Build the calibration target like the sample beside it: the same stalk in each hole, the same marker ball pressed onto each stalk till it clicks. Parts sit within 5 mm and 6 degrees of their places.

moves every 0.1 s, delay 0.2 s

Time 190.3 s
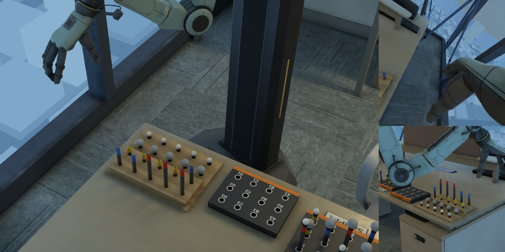C544 R420739562500600500423500436115t519487648i527625649m505626650r484626645e506727615

hold
Rm500498500
Ri497500500m500477498r500488501
Ri495500500m501448482r500451492
Ri493500499m502436455r502430465
Rm502454450r503441438
Rm502480465r504473445
Rm501496486
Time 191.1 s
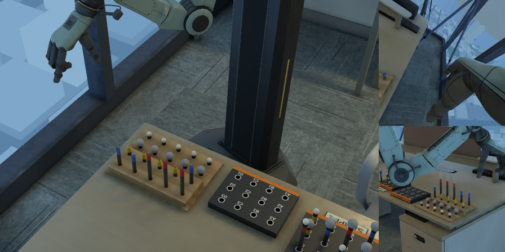C544 R420739562500600500423500436083t519487647i520622650m507557609r486554610e506727615

Rm500498492r500500491
Ri500501500m500500494
R502501499t500503501i500497500
R504503497500501500500t500507501i500494500
R506505495500503500500t500510501i500491500
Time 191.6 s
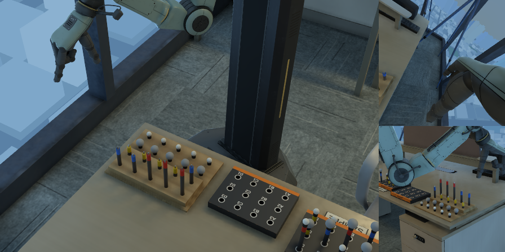C544 R420739562500600500423500436080t520487648i520620650m508553590r487548580e506727615

R508506493500503501500t500511500i500490500
R510509492500503501500t500510500i500490500
R511512492499504500500t500510500i500490500
R512514490499505500500t500510500i500490500
R514516489500506501500t500511500i500489500
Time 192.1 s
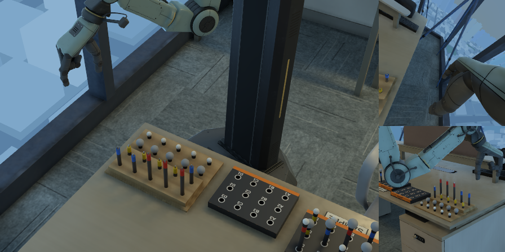C544 R424743558499600499419499441056t520504649i520604650m508553590r487548580e512729616

R516518488499506501500t500511500i500489500
R517519487499506501500t500510500i500489500
R516519487500507501500t500510500i500489500
R516519487500507501500t500510500i501489500
R516519487499506501500t500510500i500495500
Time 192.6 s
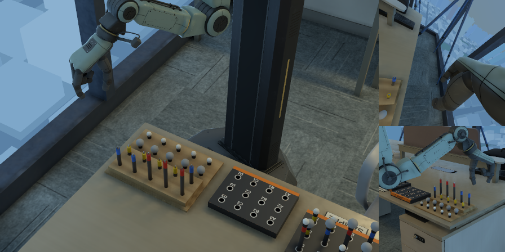C544 R432752552498600499413498450033t520518649i520589650m508553590r487548580e520730618

R516519487499506501500t500510500i500496500
R516519488499506501500t500504499i500492499m500500499r500500499
R516520488499506501500t501518495i503477494m500500497r500500497
R516520487500507500500t500501500i499500500m500500501r500500501
R516519487500507500500t500503500i500501500m500500501r500500501
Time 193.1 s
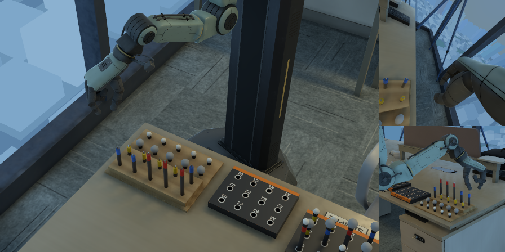C544 R442764544496600498407495463009t520534648i521572649m508553588r487548579e527731622

R516520488499506501500t499494502i498512503m500500502
R516520488499506501500i499506501
R515519489500506501500
R513517489500505501500
R511516490500505500500
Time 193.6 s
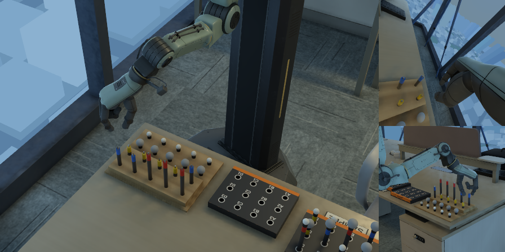C544 R451775537494600499403494475013t519534648i520578650m508553590r487548580e528731622

R510514492500505500500
R508512494499503500500
R506510495499502500500
R504508497500502500500
R501506499
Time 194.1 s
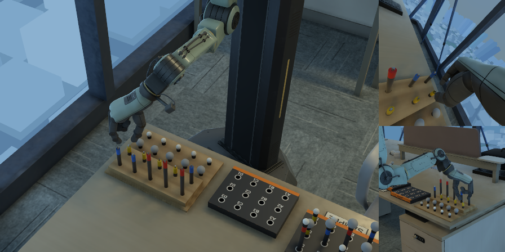C544 R455782533493600499402493482013t519534648i520579650m508553590r487548580e528731620

R500504500
hold
hold
hold
hold
R500507500t500502500i500498500
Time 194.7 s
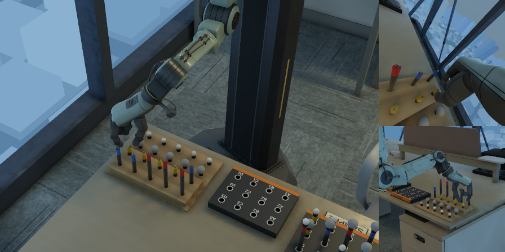C544 R456785532493600499402493483013t519534648i520579650m508553590r487548580e528731619

R501513501t500504500i500495500
R501513501t500504500
R501509500t500504500i501495500
R500505500t500503500i501495500
Rt500503500i501495500
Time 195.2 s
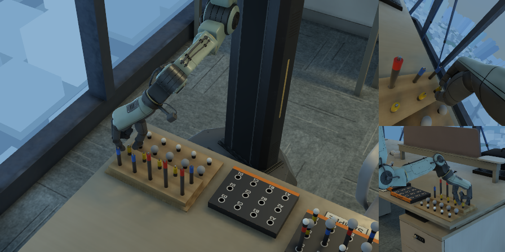C544 R456790533493600499402493483007t519537648i521575650m508553590r487548580e528731620

R500500500t500503500i500495500
Rt500503500i500495500
Rt500504500i500495500
Rt500502499i500497499m500500499
R500498500t501506498i501494497m500500497r500500497
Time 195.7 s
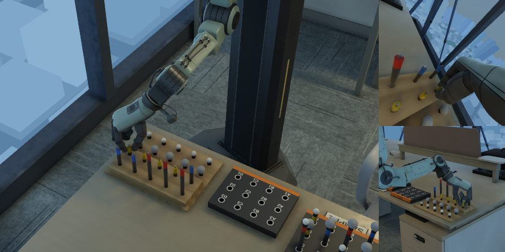C544 R456790533493600499402493483001t519540649i522568651m508553590r487548580e528731620

R500490500t501510497i502491496m500499496r500500496
R501478500500499500500m500500496
R504466499500493500500m500500496r500500497
R509459497500487500500i501491497m500500496r500500497
R519458494500483500500m500500496r500500497
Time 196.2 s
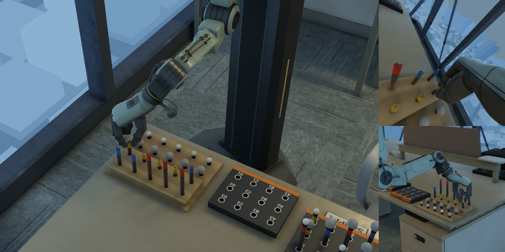C544 R457781532493600498403493478000t519542648i522567650m508553585r487548575e529731621

R529462491500482500500m500500496r500501497
R536469488500481500500m500500496r500501497
R542475486500481499500
R545480485500481499500m500501497r500501497
R546485485501481499500
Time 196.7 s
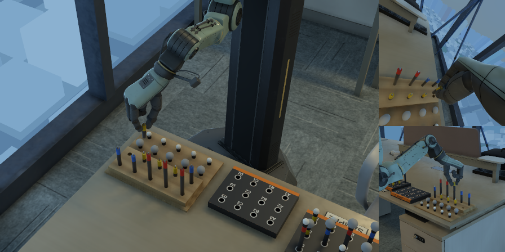C544 R474761527493600496416492447000t519541648i522567650m508553579r487549571e531731626

R547490484500481499500
R548493484500481499500m500501499r499502499
R549497484500481499500
R550500484500481499500
R549504484500481499500
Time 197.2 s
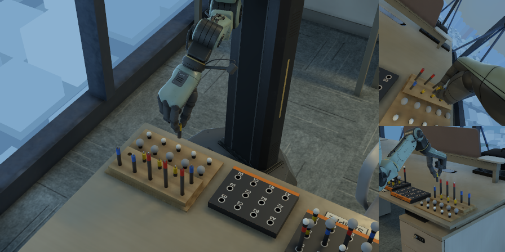C544 R500756518495600494440492420000t519541648i522567650m508554576r486552568e532731627

R549507483500480499500
R548510484500480498500
R547514484500481498500
R546519485500481499500
R544524485499481499500
